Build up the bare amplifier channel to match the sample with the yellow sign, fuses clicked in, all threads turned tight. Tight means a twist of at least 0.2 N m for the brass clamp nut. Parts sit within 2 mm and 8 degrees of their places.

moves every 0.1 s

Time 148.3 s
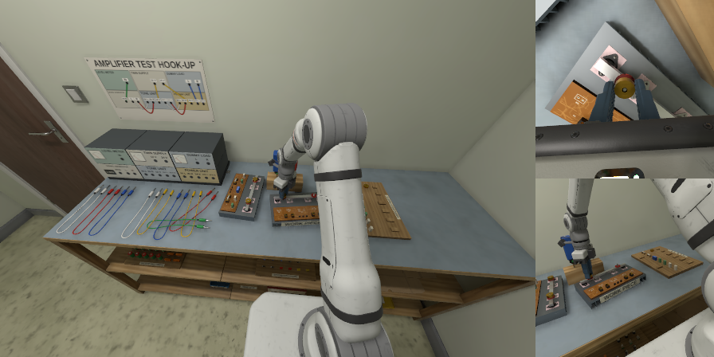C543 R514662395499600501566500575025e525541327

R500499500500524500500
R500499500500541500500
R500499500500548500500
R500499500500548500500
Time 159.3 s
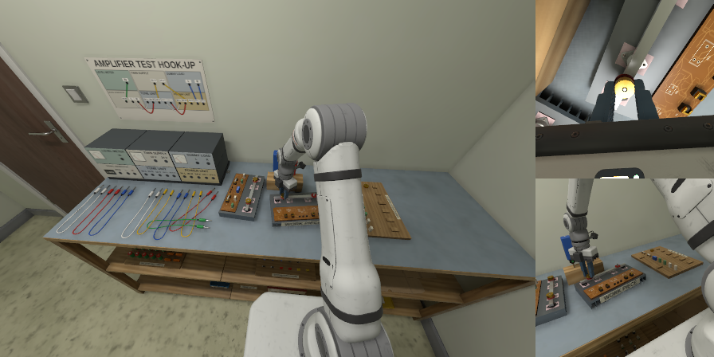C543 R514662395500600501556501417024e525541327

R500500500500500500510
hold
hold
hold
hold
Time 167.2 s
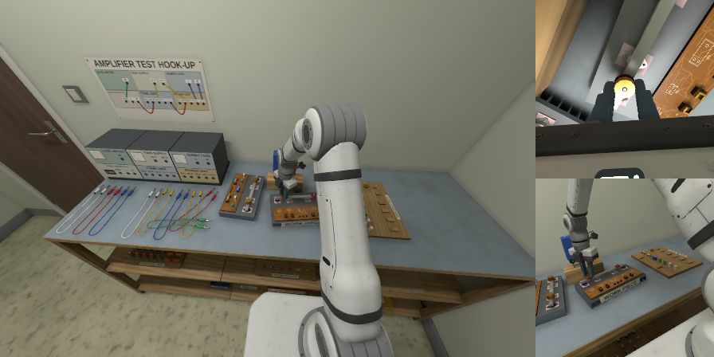C543 R514662395500600501556501417025e525541327

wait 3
R500501500
hold
hold
R500501500500500500510
R500501500500500500508
hold
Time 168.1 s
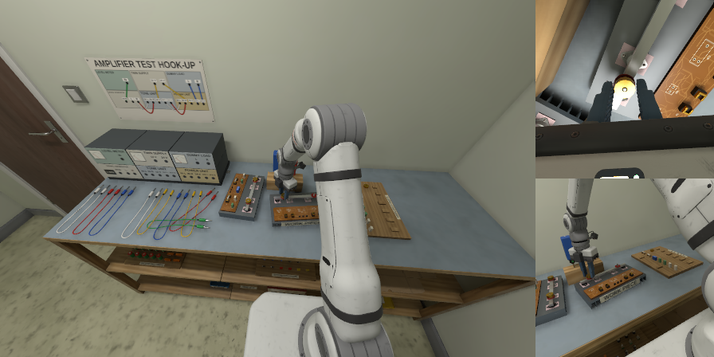C543 R514662395500600501556501417029e525541327

hold
R500500500500495500500
R500499500500478500500
R500499500500460500500
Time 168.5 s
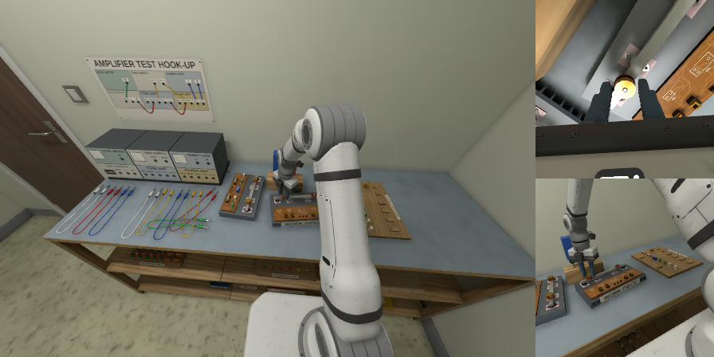C543 R514662395500600501573501432033e525541327

R500500500500453500500
R500500500500452500500
R500500500500451500500
R500500500500451500500
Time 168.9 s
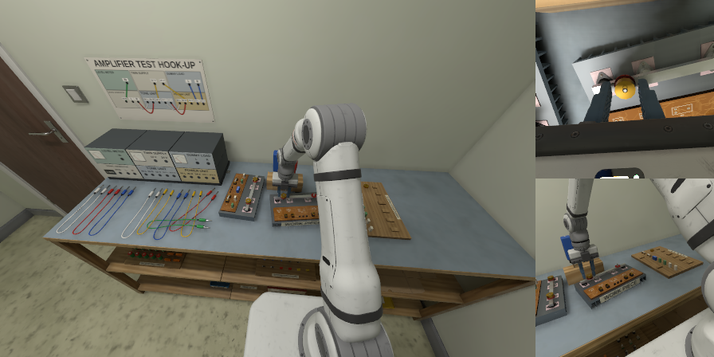C543 R514662395500600501600500498033e525541327

R500500500500451500500
R500500500500451500500
R501499499500452500500
R501499499500456500500
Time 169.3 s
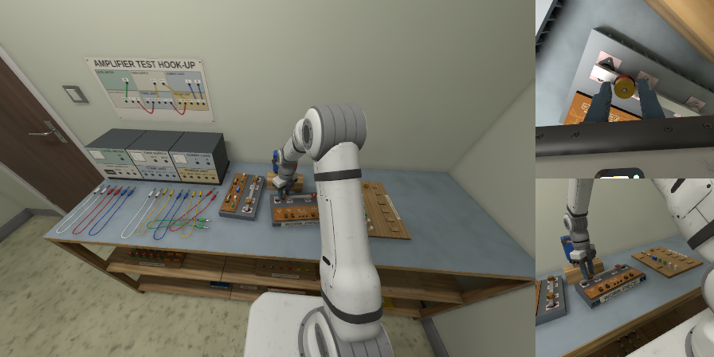C543 R514662395499600501581500559033e525541327

R500500500500474500500
R500500500500491500500
R500500500
hold
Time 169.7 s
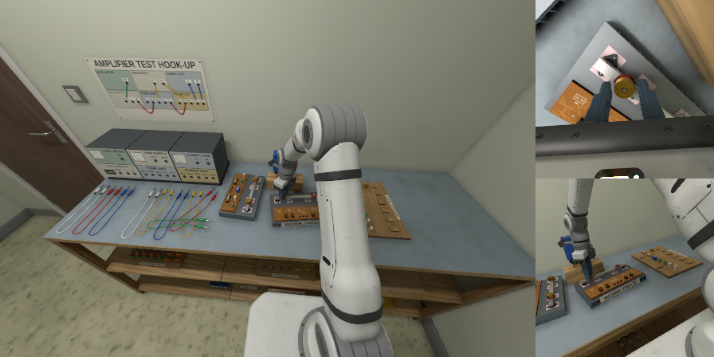C543 R514662395499600501565500576033e525541327

R500500500500501500480
hold
hold
hold
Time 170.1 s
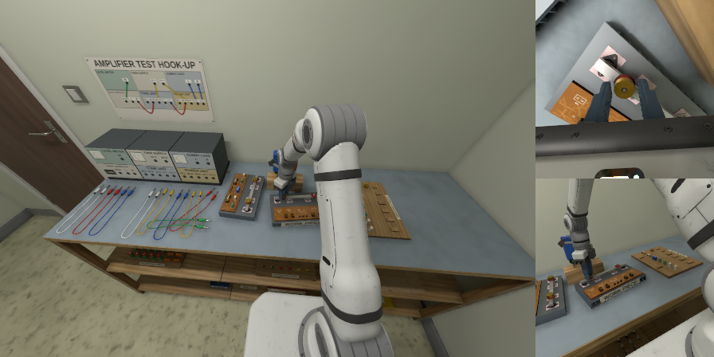C543 R514662395499600501565500576033e525541327

hold
hold
hold
hold
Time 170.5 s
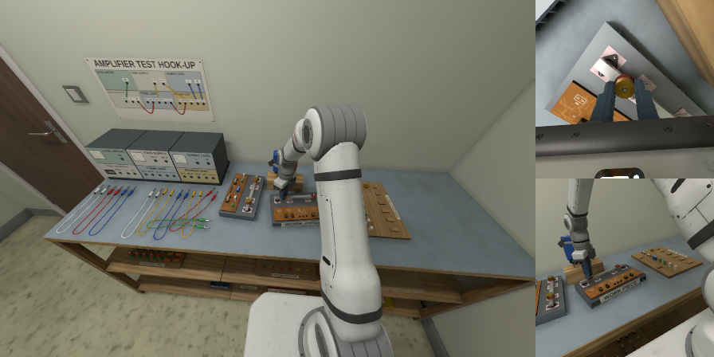C543 R514662395499600501565500576024e525541327

R500499500500505500500
R500499500500526500500
R500500500500542500500
R500500500500530500500
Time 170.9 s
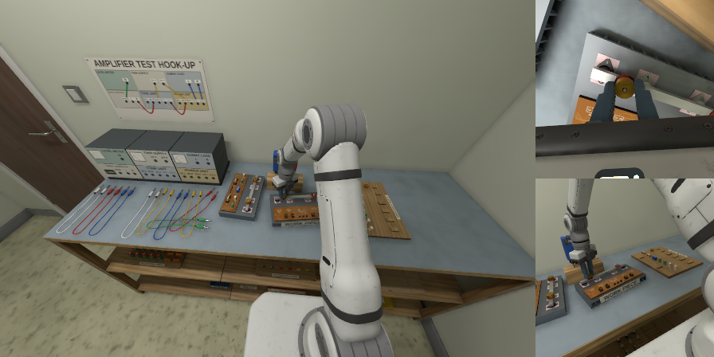C543 R514662395499600501590500545024e525541327

hold
hold
hold
R500500500500520500500
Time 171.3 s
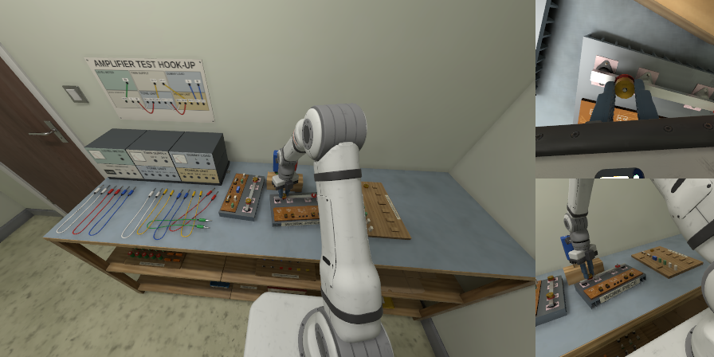C543 R514662395499600501592500538024e525541327

R500500500500539500500
R500500500500545500500
R500500500500546500500
R500500500500547500500
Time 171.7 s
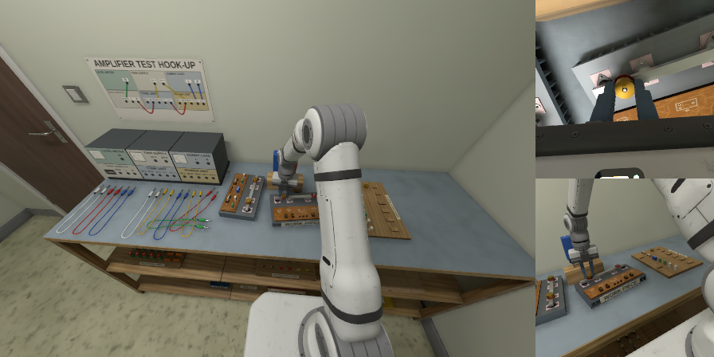C543 R514662395499600501596501471024e525541327

R500500500500547500500
R500500500500546500500
R500500500500543500500
R500499500500527500500
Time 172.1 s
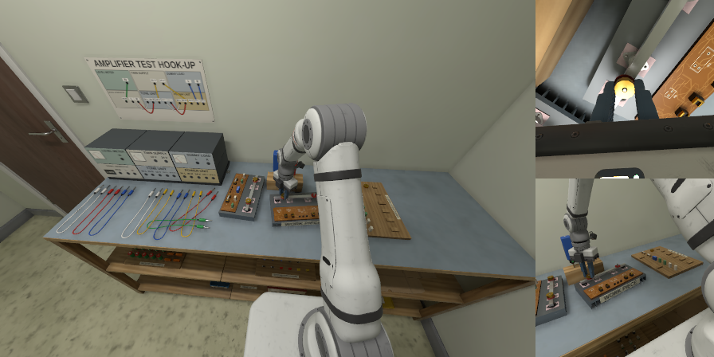C543 R514662395500600501559501419024e525541327

hold
hold
R500499500500500500500
hold
R500499500500500500510
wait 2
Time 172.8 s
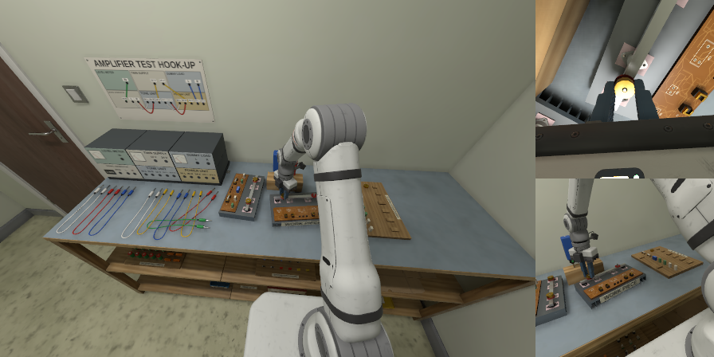C543 R514662395500600501556501417026e525541327

hold
R500500500500495500500
R500500500500476500500
R500500500500458500500
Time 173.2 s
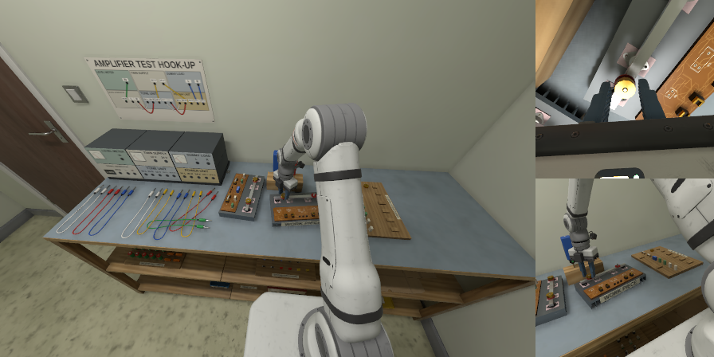C543 R514662395500600501562501422034e525541327

R500500500500450500500
R500500500500448500500
R500500500500448500500
R501500499500448500500
